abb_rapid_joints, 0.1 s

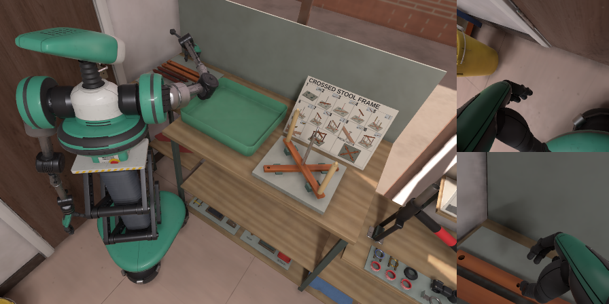R joints 69 48 -48 77 40 -70 68, 691 -355 957, 23 21 -95, 76 -65 4, 38, tips 15 20 125, 24 73 125, 6 73 125, -10 40 66, -22 39 59. L joints -8 10 5 23 12 -20 97, -5 334 321, 5 -47 -88, 40 -80 45, 96, tips 15 12 123, 21 -106 124, 4 -106 125, -13 -107 122, -28 -104 102. Torso joints 232. Base. Camera -835 -339 1829, 65 -13 -75, -13 -99 6
T_ROB_R: MoveAbsJ [69.3,47.7,-48.2,77.4,39.8,-70.2,67.6], vmax, fine, tool0;
T_ROB_R: g_MoveTo 38.0;
T_ROB_R: Set_thumb [15.2,20.0,124.5];
T_ROB_R: Set_index [23.6,73.1,125.5];
T_ROB_R: Set_middle [6.0,72.9,125.3];
T_ROB_R: Set_ring [-10.5,39.8,65.9];
T_ROB_R: Set_little [-21.8,38.7,59.2];
T_ROB_L: MoveAbsJ [-7.9,9.9,4.8,23.0,12.1,-19.6,96.8], vmax, fine, tool0;
T_ROB_L: g_MoveTo 96.0;
T_ROB_L: Set_thumb [15.1,12.0,123.1];
T_ROB_L: Set_index [21.1,-105.7,124.2];
T_ROB_L: Set_middle [4.0,-106.2,125.3];
T_ROB_L: Set_ring [-12.5,-106.9,121.5];
T_ROB_L: Set_little [-28.1,-104.4,102.2];
Set_torso [232.4];
Set_base [0.0,0.0,0.0];

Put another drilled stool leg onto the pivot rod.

T_ROB_R: MoveAbsJ [68.0,46.3,-48.2,74.6,39.7,-69.1,68.5], vmax, fine, tool0;
T_ROB_R: g_MoveTo 35.1;
T_ROB_R: Set_thumb [15.2,23.0,124.5];
T_ROB_R: Set_index [23.6,71.1,125.5];
T_ROB_R: Set_middle [6.0,71.0,125.3];
T_ROB_R: Set_ring [-10.6,39.9,66.1];
T_ROB_R: Set_little [-21.2,39.1,58.5];
T_ROB_L: MoveAbsJ [-7.9,9.9,4.8,23.1,12.1,-19.6,96.8], vmax, fine, tool0;
